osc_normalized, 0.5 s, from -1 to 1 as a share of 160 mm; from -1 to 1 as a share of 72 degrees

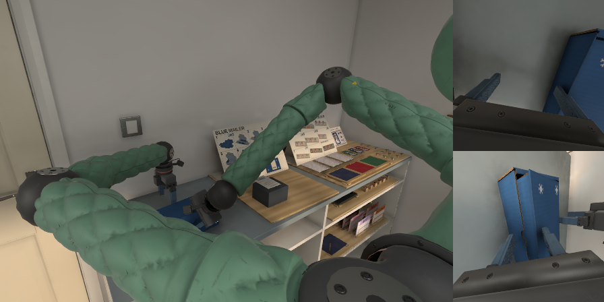R 722 214 85, 64 27 -72, 66 27 70, 55. L 938 263 60, 0 0 -100, -97 -22 0, 110. Base. Camera 5 413 604, 85 -39 -34, -42 -91 -1

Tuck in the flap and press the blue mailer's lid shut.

[-0.014, -0.005, -0.125, 0.000, 0.000, 0.000, 0.00, 0.000, 0.000, 0.000, 0.000, 0.000, 0.000, -1.00, 0.000, 0.000, 0.000]
